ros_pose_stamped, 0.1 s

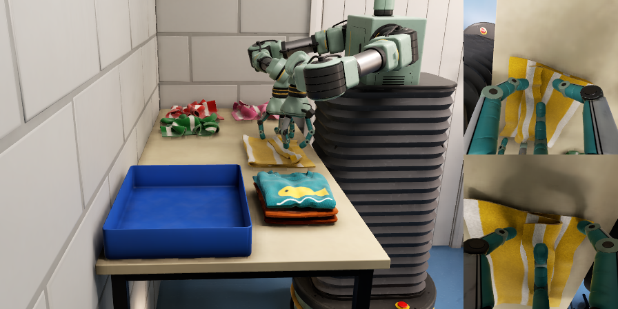R 353 -31 30, 3 1 -100, -92 39 -3, 79, tips 0 -52 147, 63 36 147, 15 -9 114. L 338 179 75, 7 1 -100, 67 74 5, 46, tips 0 31 147, 27 -15 147, -27 -16 147. Base. Camera 600 1597 506, -5 -95 -31, -100 5 1
right_pose: {position: {x: 0.3533, y: -0.0313, z: 0.0298}, orientation: {x: -0.554, y: 0.833, z: -0.006, w: 0.016}}
right_gripper: {position: 0.0789}
right_thumb: {thumb_x: 0.0000, thumb_y: -0.0522, thumb_z: 0.1465}
right_index: {index_x: 0.0630, index_y: 0.0361, index_z: 0.1467}
right_middle: {middle_x: 0.0152, middle_y: -0.0087, middle_z: 0.1143}
left_pose: {position: {x: 0.3380, y: 0.1791, z: 0.0749}, orientation: {x: 0.361, y: 0.932, z: 0.016, w: 0.029}}
left_gripper: {position: 0.0457}
left_thumb: {thumb_x: 0.0000, thumb_y: 0.0306, thumb_z: 0.1467}
left_index: {index_x: 0.0268, index_y: -0.0154, index_z: 0.1468}
left_middle: {middle_x: -0.0270, middle_y: -0.0155, middle_z: 0.1467}
base: {forward: 0.0000, left: 0.0000, turn_left: 0.000}

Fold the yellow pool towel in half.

right_pose: {position: {x: 0.3532, y: -0.0316, z: 0.0216}, orientation: {x: -0.554, y: 0.832, z: -0.006, w: 0.016}}
right_gripper: {position: 0.0781}
right_thumb: {thumb_x: 0.0000, thumb_y: -0.0502, thumb_z: 0.1465}
right_index: {index_x: 0.0632, index_y: 0.0361, index_z: 0.1467}
right_middle: {middle_x: 0.0151, middle_y: -0.0088, middle_z: 0.1142}
left_pose: {position: {x: 0.3381, y: 0.1792, z: 0.0749}, orientation: {x: 0.361, y: 0.932, z: 0.016, w: 0.029}}
left_gripper: {position: 0.0455}
left_index: {index_x: 0.0273, index_y: -0.0156, index_z: 0.1467}
left_middle: {middle_x: -0.0270, middle_y: -0.0156, middle_z: 0.1467}
